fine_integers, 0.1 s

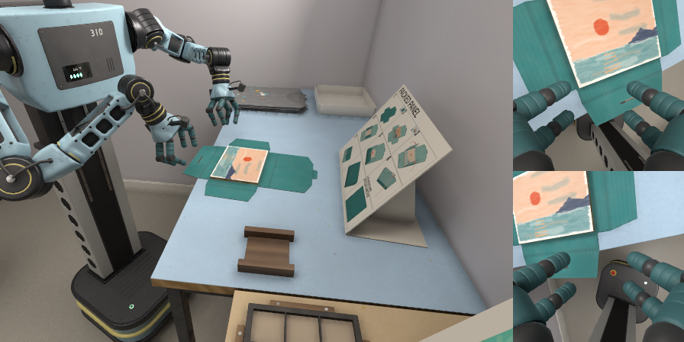R 367 59 100, 24 36 -90, 22 -92 -31, 56, tips 19 -36 121, 19 36 121, -19 36 121, -19 -33 119. L 339 293 101, 32 -30 -90, 2 -95 32, 55, tips 19 36 122, 19 -35 121, -19 -35 121, -19 36 122. Base. Camera 910 -458 532, -42 72 -56, 85 52 3
36724,5858,10026,-27553,-2541,-3906,5556,1857,-3570,12127,1857,3606,12127,-1857,3568,12144,-1857,-3308,11925,33927,29261,10067,27863,1076,4475,5480,1857,3595,12185,1857,-3505,12077,-1857,-3518,12077,-1857,3602,12165,0,0,0

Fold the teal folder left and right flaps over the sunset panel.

39133,5776,8635,-27056,-7655,-3467,4119,1857,-2889,11546,1857,2766,11542,-1857,2734,11559,-1857,-2757,11510,34693,31213,8629,28354,-2835,3912,4157,1857,2966,11601,1857,-2778,11599,-1857,-2791,11599,-1857,2760,11580,-5,12,-5
